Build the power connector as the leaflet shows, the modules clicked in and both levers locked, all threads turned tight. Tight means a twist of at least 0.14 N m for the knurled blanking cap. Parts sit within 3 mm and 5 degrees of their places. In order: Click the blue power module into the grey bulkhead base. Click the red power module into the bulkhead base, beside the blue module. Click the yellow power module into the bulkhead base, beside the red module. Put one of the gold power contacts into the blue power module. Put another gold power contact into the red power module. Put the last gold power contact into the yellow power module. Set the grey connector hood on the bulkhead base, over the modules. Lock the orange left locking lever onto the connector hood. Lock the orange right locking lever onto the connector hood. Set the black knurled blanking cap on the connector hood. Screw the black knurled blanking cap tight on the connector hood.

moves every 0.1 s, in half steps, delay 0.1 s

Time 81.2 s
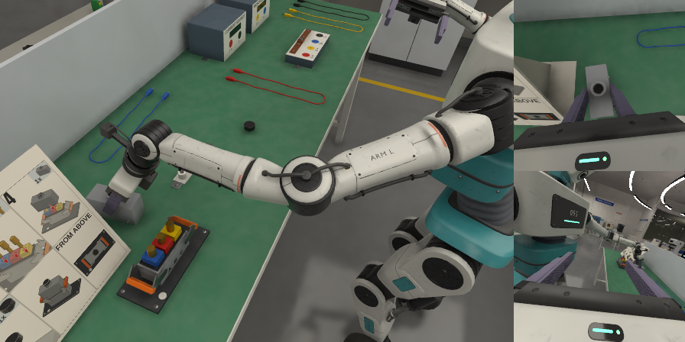C546 R610612493460507409409486539128e703633528 L424675397451586514527500596050e526616357

L527392486501484502500
L543388478500476500500
L556396472501468497500
L567406464502462499500
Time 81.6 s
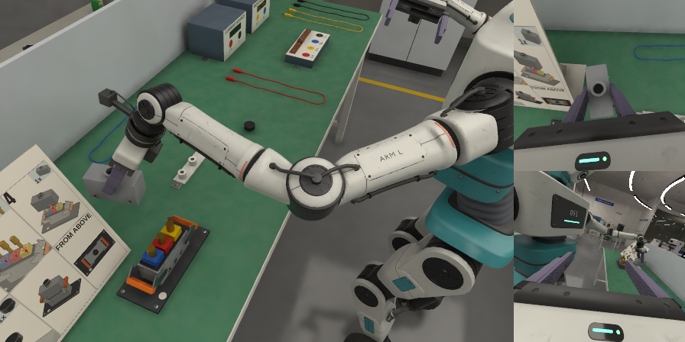C546 R610612493460507409409486539128e703633528 L431652393449586506512500599050e527609347

L573416455500456500500
L575428451499450498500
L572440446501448497500
L566454440502446499500
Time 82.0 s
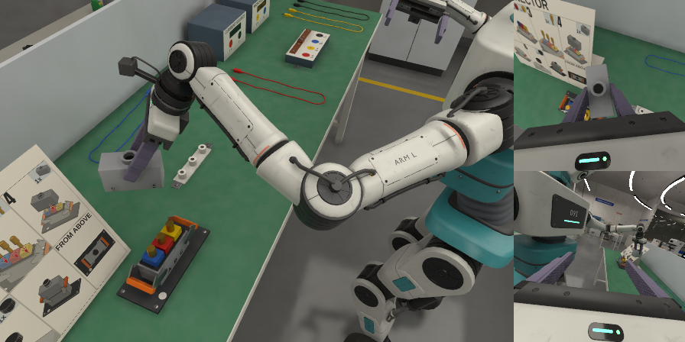C546 R611612493460507409409486539128e703633528 L447635383450586489478500598050e530603340

L555472436500446500500
L537502434499448498500
L519530439499448498500
L506552452499446498500
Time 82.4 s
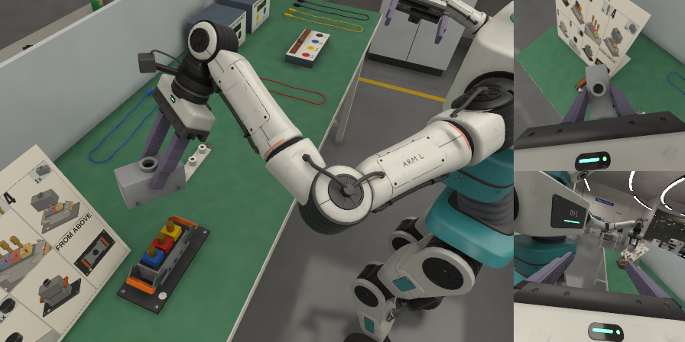C546 R611612493460507409409486539128e703633528 L457632369458586470441500581050e531603337

L501560470500448500500
L500558483500452500500
L500550490500458500500e487514531
L502536496498468501500e490504524
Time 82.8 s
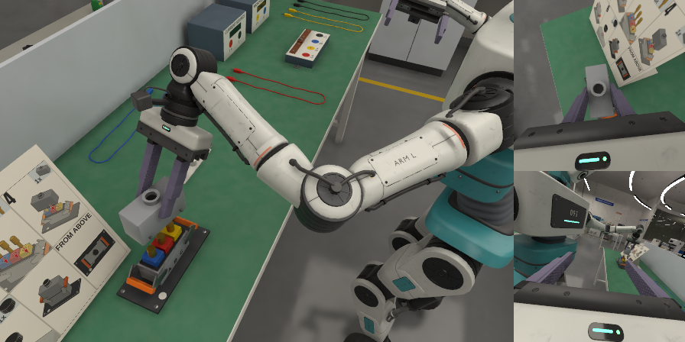C546 R610612493460507409409486539128e703633528 L458645363474586457415500553050e528607344

L503522498498480501500
L503516501500490500500
L502516499
L500510500
